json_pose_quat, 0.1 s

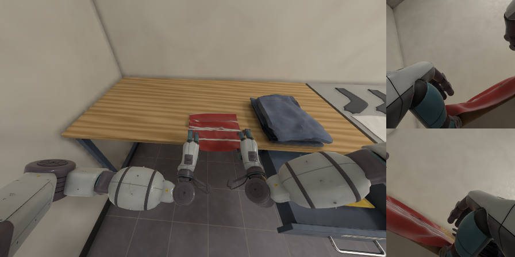R 663 -191 824, 84 1 -55, 55 0 84, 57, tips 21 18 153, 30 95 155, 6 96 154. L 651 40 823, 91 1 -41, -41 0 -91, 50, tips 21 -22 153, 30 -92 155, 6 -93 154. Base. Head 5 45. Camera 235 7 1328, 70 6 -71, 9 -100 0
{"right": {"position": [0.663, -0.191, 0.824], "rotation": [0.335, 0.621, 0.622, 0.339], "gripper": 0.057, "thumb": [0.021, 0.018, 0.153], "index": [0.030, 0.095, 0.155], "middle": [0.006, 0.096, 0.154]}, "left": {"position": [0.651, 0.040, 0.823], "rotation": [0.387, -0.595, 0.591, -0.384], "gripper": 0.050, "thumb": [0.021, -0.022, 0.153], "index": [0.030, -0.092, 0.155], "middle": [0.006, -0.093, 0.154]}, "base": [0.000, 0.000, 0.000], "head": [0.087, 0.785]}

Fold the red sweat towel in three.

{"right": {"position": [0.660, -0.191, 0.825], "rotation": [0.336, 0.617, 0.623, 0.343], "gripper": 0.045, "thumb": [0.022, 0.029, 0.152], "index": [0.030, 0.089, 0.154], "middle": [0.006, 0.094, 0.154]}, "left": {"position": [0.648, 0.039, 0.823], "thumb": [0.021, -0.023, 0.153], "index": [0.030, -0.093, 0.155], "middle": [0.006, -0.094, 0.154]}}
